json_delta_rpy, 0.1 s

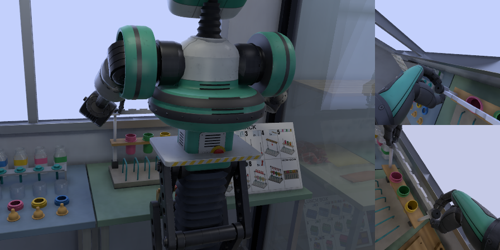R 570 -125 293, 0 -1 -100, 88 48 -1, 26, tips 15 26 124, 24 67 125, 6 68 125, -10 40 66, -21 39 59. L 569 174 290, -1 -1 -100, -60 -80 2, 30, tips 15 -25 125, 24 -67 126, 7 -72 126, -10 -40 66, -21 -39 59. Base. Camera -945 391 724, 89 -33 -31, -32 -94 6

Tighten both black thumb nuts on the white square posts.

{"right": {"position": {"x": 0.0, "y": -0.7, "z": -0.2}, "rotation": {"roll": -0.1, "pitch": 0.0, "yaw": -1.9}, "grip": 0.23, "middle": {"middle_x": 0.0, "middle_y": 1.3, "middle_z": -1.0}}, "left": {"position": {"x": 0.1, "y": 0.4, "z": -0.1}, "rotation": {"roll": -0.1, "pitch": -0.1, "yaw": -1.4}, "grip": 0.20, "thumb": {"thumb_x": 1.3, "thumb_y": -7.1, "thumb_z": -2.2}, "index": {"index_x": 0.0, "index_y": 4.1, "index_z": -1.0}, "middle": {"middle_x": -1.0, "middle_y": 4.7, "middle_z": -1.9}}}
